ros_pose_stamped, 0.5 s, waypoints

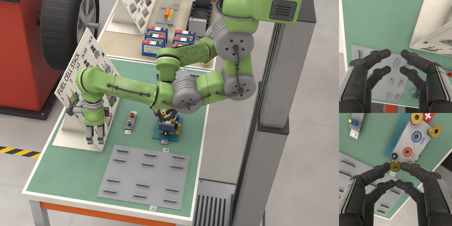R 277 122 121, 0 0 -100, -87 -50 0, 15, tips 18 -15 147, 18 16 147, -18 6 143, -18 -8 144. L 491 288 128, 0 0 -100, 21 -98 0, 17, tips 18 17 147, 18 -16 147, -18 -16 147, -18 16 147. Base. Camera 117 1385 1296, 8 -73 -67, -99 -16 5
right_pose: {position: {x: 0.2772, y: 0.1218, z: 0.1208}, orientation: {x: -0.866, y: 0.500, z: 0.000, w: 0.000}}
right_gripper: {position: 0.0151}
right_thumb: {thumb_x: 0.0185, thumb_y: -0.0151, thumb_z: 0.1470}
right_index: {index_x: 0.0184, index_y: 0.0160, index_z: 0.1470}
right_middle: {middle_x: -0.0184, middle_y: 0.0059, middle_z: 0.1432}
right_ring: {ring_x: -0.0184, ring_y: -0.0083, ring_z: 0.1440}
left_pose: {position: {x: 0.4911, y: 0.2885, z: 0.1282}, orientation: {x: -0.995, y: -0.104, z: 0.002, w: 0.000}}
left_gripper: {position: 0.0169}
left_thumb: {thumb_x: 0.0181, thumb_y: 0.0165, thumb_z: 0.1471}
left_index: {index_x: 0.0184, index_y: -0.0164, index_z: 0.1472}
left_middle: {middle_x: -0.0184, middle_y: -0.0163, middle_z: 0.1468}
left_ring: {ring_x: -0.0184, ring_y: 0.0165, ring_z: 0.1466}
base: {forward: 0.0000, left: 0.0000, turn_left: 0.000}

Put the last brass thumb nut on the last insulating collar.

right_pose: {position: {x: 0.2822, y: 0.1165, z: 0.1000}, orientation: {x: -0.866, y: 0.500, z: 0.000, w: 0.000}}
right_gripper: {position: 0.0000}
right_thumb: {thumb_x: 0.0185, thumb_y: -0.0071, thumb_z: 0.1440}
right_index: {index_x: 0.0184, index_y: 0.0038, index_z: 0.1428}
right_middle: {middle_x: -0.0184, middle_y: 0.0044, middle_z: 0.1432}
right_ring: {ring_x: -0.0184, ring_y: -0.0070, ring_z: 0.1436}
left_pose: {position: {x: 0.4911, y: 0.2885, z: 0.1281}, orientation: {x: -0.995, y: -0.104, z: 0.002, w: 0.000}}
left_gripper: {position: 0.0170}
left_thumb: {thumb_x: 0.0182, thumb_y: 0.0166, thumb_z: 0.1470}
left_index: {index_x: 0.0184, index_y: -0.0165, index_z: 0.1471}
left_middle: {middle_x: -0.0184, middle_y: -0.0160, middle_z: 0.1468}
left_ring: {ring_x: -0.0184, ring_y: 0.0166, ring_z: 0.1466}
base: {forward: -0.0001, left: 0.0000, turn_left: 0.000}
